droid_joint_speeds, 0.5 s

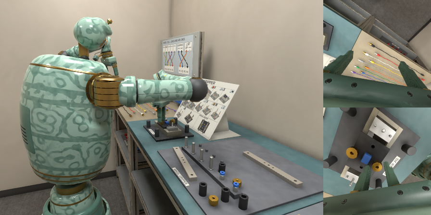R joints 101 29 -87 111 -127 113 110, 450 -87 77, 0 0 -100, -91 -42 0, 32. L joints 156 69 -107 127 158 -123 101, 379 299 273, 21 0 -98, -1 100 0, 110. Torso joints 249. Base. Camera -214 -864 388, 63 74 -24, 76 -65 0

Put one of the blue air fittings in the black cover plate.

[0.16, 0.48, 0.01, 0.36, 0.16, 0.03, -0.52, 0.71, 0.00, 0.00, 0.00, 0.00, 0.00, 0.00, 0.00, 0.00, 0.000, 0.000, 0.000, 0.000]
